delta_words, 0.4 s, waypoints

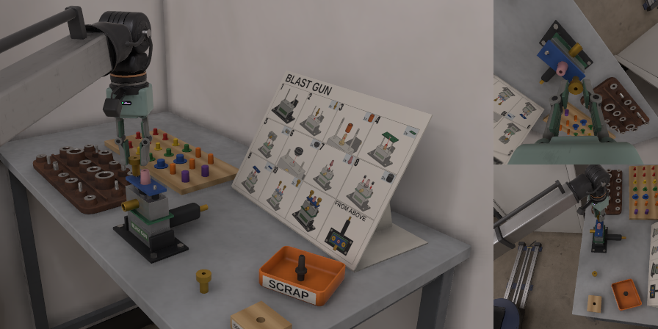R -208 358 930, 0 100 0, -100 0 7, 24. Camera 522, 0 37 93, 100 -1 0

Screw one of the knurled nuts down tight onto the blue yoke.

R down 2 tipaway 0 open 15
